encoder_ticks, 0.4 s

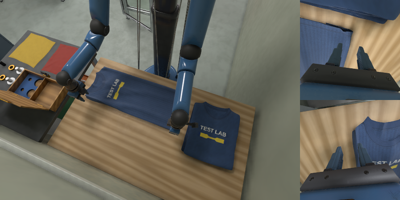R joints 10 19 67 0 -86 -103, 543 -297 884, 0 0 -100, -100 -6 0, 42. L joints 10 17 70 0 -87 -96, 531 294 884, 0 0 -100, 100 6 0, 42. Torso joints 831. Base. Camera 731 264 1759, -33 -17 -93, -37 93 -4
2161,2268,2810,2047,1066,874,42,2159,2241,2849,2045,1055,950,42,831,0,0,2048

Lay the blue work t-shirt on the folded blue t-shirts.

2110,2244,2845,2046,1055,802,46,2114,2178,2935,2050,1029,1118,46,831,0,0,2048
